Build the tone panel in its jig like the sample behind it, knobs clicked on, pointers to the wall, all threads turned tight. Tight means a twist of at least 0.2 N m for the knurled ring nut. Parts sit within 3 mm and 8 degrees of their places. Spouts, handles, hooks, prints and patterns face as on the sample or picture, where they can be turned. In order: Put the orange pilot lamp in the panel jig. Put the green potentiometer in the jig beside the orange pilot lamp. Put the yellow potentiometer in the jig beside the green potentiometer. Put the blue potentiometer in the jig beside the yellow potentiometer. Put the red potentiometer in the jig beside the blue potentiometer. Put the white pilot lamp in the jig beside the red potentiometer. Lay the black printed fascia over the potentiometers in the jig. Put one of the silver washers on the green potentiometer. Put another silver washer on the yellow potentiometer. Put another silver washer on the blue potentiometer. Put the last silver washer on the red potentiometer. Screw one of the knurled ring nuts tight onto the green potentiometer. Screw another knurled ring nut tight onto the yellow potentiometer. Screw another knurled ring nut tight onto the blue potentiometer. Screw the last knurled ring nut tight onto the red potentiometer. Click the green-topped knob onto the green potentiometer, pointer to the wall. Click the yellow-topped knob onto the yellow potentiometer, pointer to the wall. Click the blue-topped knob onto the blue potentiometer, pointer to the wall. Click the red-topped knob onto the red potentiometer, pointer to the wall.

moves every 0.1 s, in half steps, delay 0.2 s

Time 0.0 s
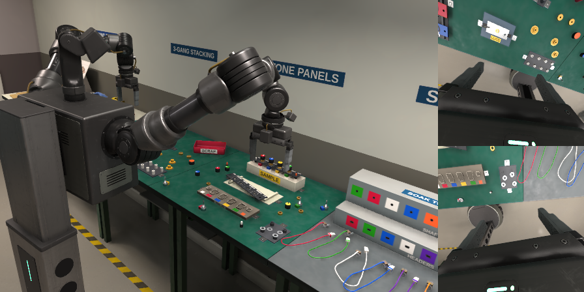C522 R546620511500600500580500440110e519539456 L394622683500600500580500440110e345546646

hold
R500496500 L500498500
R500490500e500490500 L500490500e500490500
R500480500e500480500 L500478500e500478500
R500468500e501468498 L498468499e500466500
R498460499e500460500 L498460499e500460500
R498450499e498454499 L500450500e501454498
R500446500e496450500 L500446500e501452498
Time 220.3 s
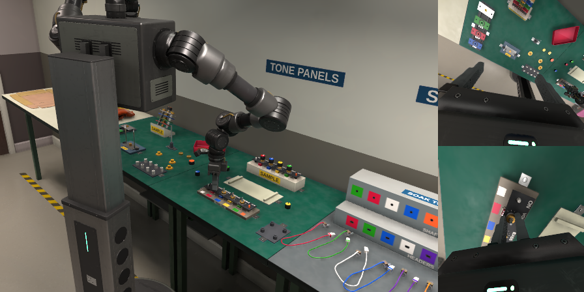C522 R504684589500600500528500596018e555592560 L393565724500600500589500454110e350489679

R500502500500626500500
R500502500500626500500
R500502500500628500500
R500502500500628500500
R500502500500626500500
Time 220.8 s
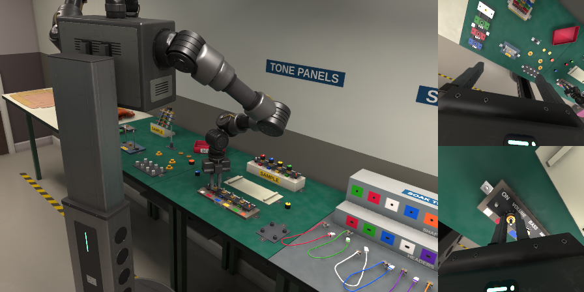C522 R504684589500600500599500516018e553596556 L393565724500600500589500454110e350489679

R500502500500620500500e494510491
R500502500500576500500
R500500500500532500500
hold
hold
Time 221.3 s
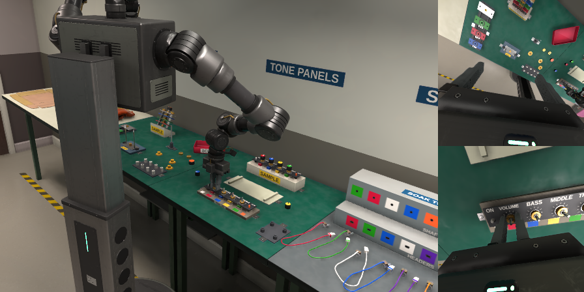C522 R504684589500600500574500433018e552598553 L393565724500600500589500454110e350489679

hold
R500500500500450500510
R500500500500400500508
R500500500500374500500
R500500500500374500500
R498500499500374500500e507484518
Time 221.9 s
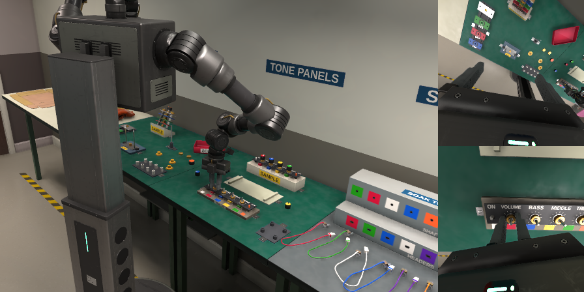C522 R504684589500600500592500460027e552598554 L393565724500600500589500454110e350489679

R500500500500372500500
R500500500500372500500
R500500500500372500500
R500500500500374500500e507486518
R500500500500374500500
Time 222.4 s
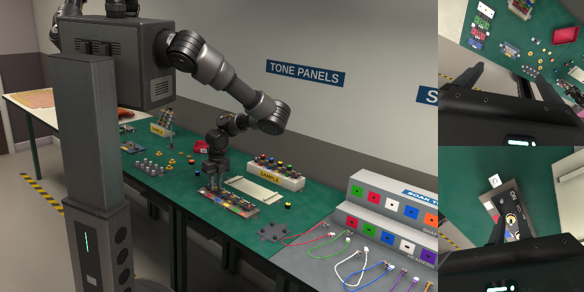C522 R504684589500600500576500564026e554595557 L393565724500600500589500454110e350489679

R500500500500374500500
R500498500500372500500
R500498500502372501500e507482518
R498500499500374500500
R500500500500374500500
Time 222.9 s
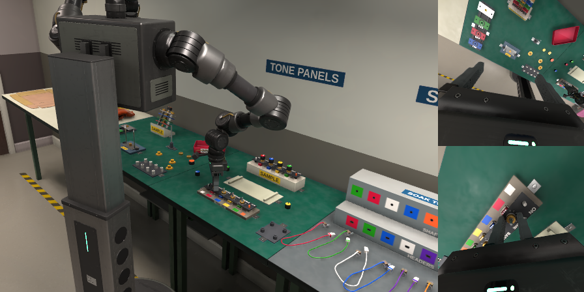C522 R504684589500600500475500597026e555591562 L393565724500600500589500454110e350489679

R500500500500372500500
R500500500500372500500
R498500499500372500500e503482522
R500500500500374500500
R500500500500374500500
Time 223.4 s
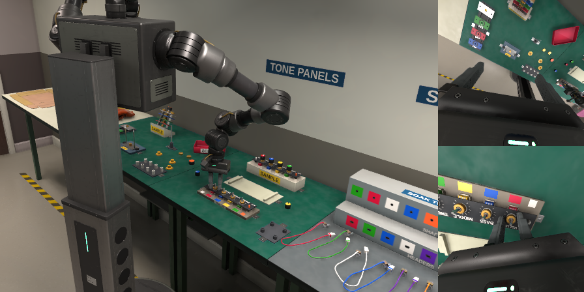C522 R504684589500600500402500520026e556588566 L393565724500600500589500454110e350489679

R500500500499374502500
R499498502499374502500
R500498500500374500500
R500500500500374500500e501482526
R501500498500374500500
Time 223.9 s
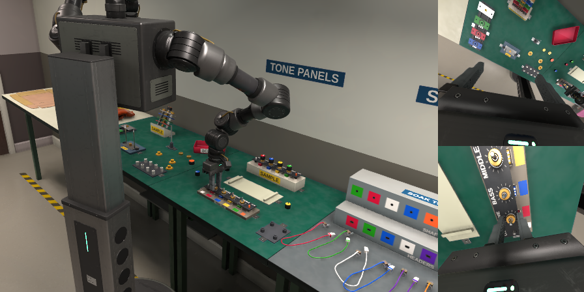C522 R504684589500600500439500420026e556584572 L393565724500600500589500454110e350489679

R500500500500388500474
R498500499500472500500
R498500499500564500500
R501500498500614500500e503512480
R500500500500626500500
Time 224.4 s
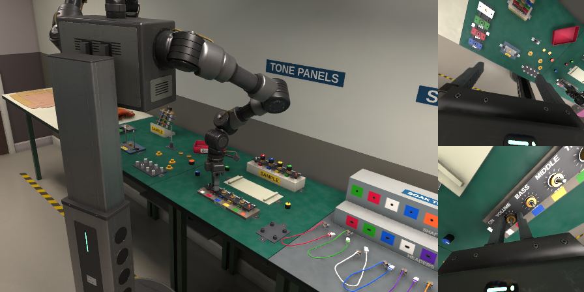C522 R504684589500600500521500402022e556581576 L393565724500600500589500454110e350489679

R500500500500626500500
R500500500500626500500
R500500500500624500500
R500500500500624500500e499514482
R498500499500626500500
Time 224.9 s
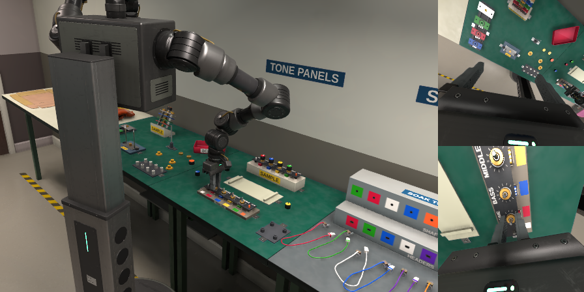C522 R504684589500600500424500434018e556585570 L394565724500600500589500454110e350489679

R498500499500626500500
R498500499500626500500
R498500499500626500500e498512483
R498500499500624500500
R498500499500626500500
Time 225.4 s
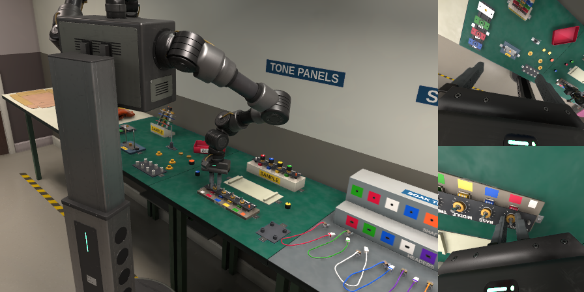C522 R504684589500600500408500538018e556589565 L394565724500600500589500454110e350489679

R498500499500628500500
R498500499500626500500e495512486
R498500499500626500500
R498500499499624502500
R498500499499626502500
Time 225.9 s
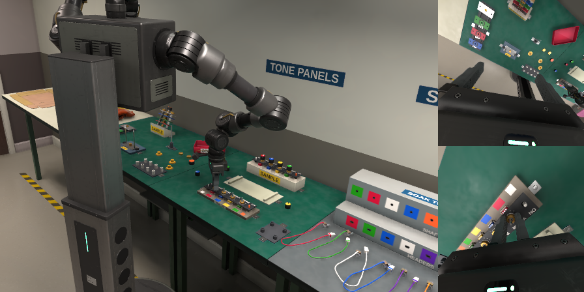C522 R504684589500600500493500600018e555592560 L394565724500600500589500454110e350489679

R501500498500628500500
R501500498500628500500e494510491
R500500497500628500500
R498500499500626500500
R498500499500620500500
